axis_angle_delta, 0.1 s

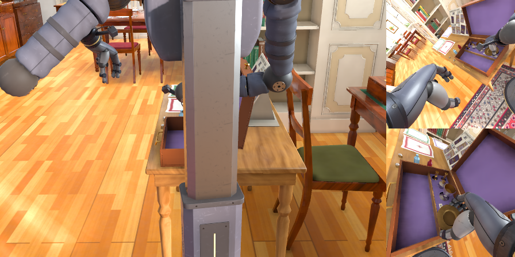R 376 -30 136, 12 8 -99, 71 -71 3, 72, tips 15 4 124, 21 90 126, 4 92 126, -12 87 122, -28 89 109. L 331 269 377, 0 0 -100, -86 51 0, 52, tips 15 -13 125, 23 -81 126, 6 -80 125, -10 -40 66, -22 -39 59. Base. Camera -1038 172 742, 91 -13 -39, -14 -99 -2

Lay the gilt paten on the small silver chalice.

right position: 0.5 0.0 0.0; rotation: -0.02 0.02 -1.00 0.9; gripper: 5.8; thumb: 0.0 1.6 0.0; index: -0.1 -0.9 0.0; middle: 0.0 -0.6 0.0; ring: 0.0 -0.2 0.0; little: 0.0 0.0 0.0
left position: 0.0 0.0 0.0; thumb: 0.0 0.0 0.0; middle: 0.0 0.0 0.0; ring: 0.0 0.0 0.0; little: 0.0 0.0 0.0
base: 0.0 0.0 0.0
